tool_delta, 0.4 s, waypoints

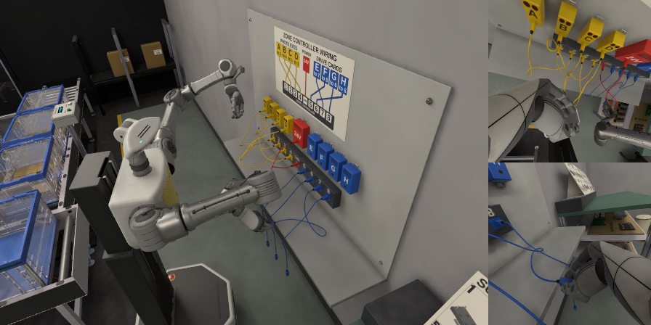R 15 1042 904, 63 72 30, 42 0 -91, 1, tips 17 38 133, 18 63 135, 7 49 68, -11 47 60. L -105 684 1299, -12 38 -92, -34 -88 -32, 21, tips 16 -32 134, 25 -69 136, 6 -70 135, -11 -70 131. Base. Camera 1856, -6 60 80, 100 10 0

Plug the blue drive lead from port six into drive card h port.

R487499489499500500499t501515495i502486494m500500499r499500499 L500500500500500500501t500500500i499500500m500500500r500499500 B500500500
